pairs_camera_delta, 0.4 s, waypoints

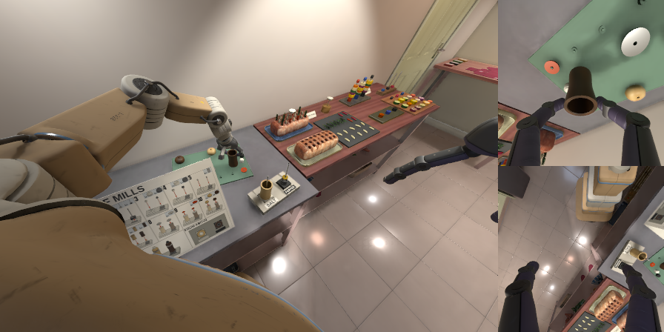R 324 49 277, 0 67 75, -87 -37 33, 126, tips 0 -74 146, 0 74 147. L -84 -62 817, 9 34 94, -97 -17 15, 42, tips 0 29 145, 0 -30 146. Base. Head 30 48. Camera 678, 0 -66 -75

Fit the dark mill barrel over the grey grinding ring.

R: position x=+1 y=+0 z=+0 rotation rx=+0.1 ry=+0.0 rz=+0.0 | L: position x=+112 y=-22 z=-111 rotation rx=-0.4 ry=+2.7 rz=+3.5 grip=-15 thumb thumb_x=+0 thumb_y=-17 thumb_z=-5 index index_x=+0 index_y=+24 index_z=-8 | base forward=+0 left=+0 turn_left=+0.0
